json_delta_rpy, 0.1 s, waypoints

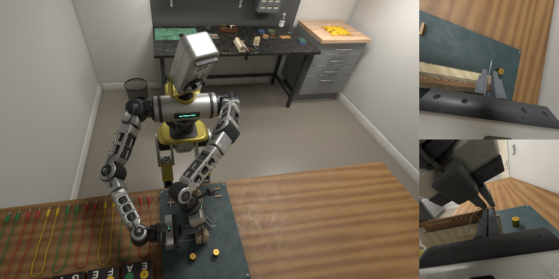R 570 -24 954, 2 100 -8, 100 -2 0, 1. L 569 18 962, 23 46 -85, 97 -1 25, 11. Base. Camera 915 -106 1808, -67 19 -72, 20 98 7

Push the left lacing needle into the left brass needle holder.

{"right": {"position": {"x": -0.5, "y": -0.5, "z": 0.4}, "rotation": {"roll": -0.8, "pitch": 0.0, "yaw": 0.1}, "grip": 0.00}, "left": {"position": {"x": -0.8, "y": -2.7, "z": -0.8}, "rotation": {"roll": 5.6, "pitch": -1.2, "yaw": 1.2}}, "base": {"forward": -0.1, "left": 0.0, "turn_left": 0.0}}
